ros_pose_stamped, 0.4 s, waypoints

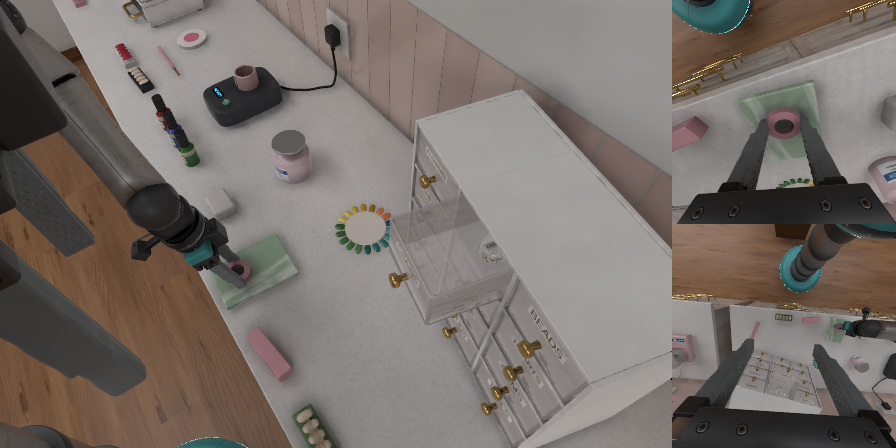R 248 -125 539, 0 0 -100, 0 100 0, 80. L 337 193 29, 26 -5 -97, 23 97 1, 40. Camera 306 -290 738, 26 53 -81, 84 -54 -8
right_pose: {position: {x: 0.2483, y: -0.1245, z: 0.5388}, orientation: {x: 0.000, y: 1.000, z: 0.000, w: 0.002}}
right_gripper: {position: 0.0800}
left_pose: {position: {x: 0.3365, y: 0.1925, z: 0.0286}, orientation: {x: 0.115, y: 0.985, z: -0.010, w: 0.132}}
left_gripper: {position: 0.0403}

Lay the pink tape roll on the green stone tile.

right_pose: {position: {x: 0.2483, y: -0.1247, z: 0.5386}, orientation: {x: 0.000, y: 1.000, z: 0.000, w: 0.001}}
left_pose: {position: {x: 0.3368, y: 0.1924, z: 0.0239}, orientation: {x: 0.115, y: 0.985, z: -0.010, w: 0.132}}
left_gripper: {position: 0.0308}
